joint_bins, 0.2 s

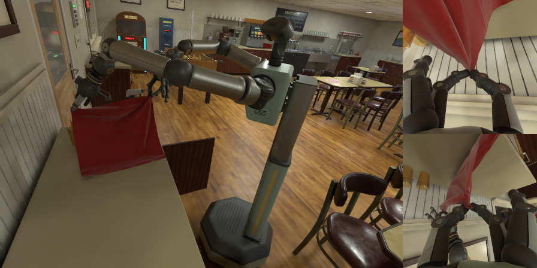R joints 110 -5 -101 68 -36 25 8, 569 302 1206, 6 71 -70, -100 8 0, 0, tips 0 -10 146, 23 78 145, 0 6 148, -23 85 142. L joints 108 44 -104 46 -68 -11 33, 767 577 1170, 49 33 -80, -56 83 0, 0, tips 0 9 143, 23 -77 145, 0 -7 145, -23 -86 142. Torso joints 793. Camera -28 1111 1562, 31 -81 -49, -90 -41 11

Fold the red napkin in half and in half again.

134 132 130 123 125 139 124 0 128 128 128 128 128 128 128 128 128 128 128 128 134 122 130 123 124 127 127 0 128 128 128 128 128 128 128 128 128 128 128 128 128
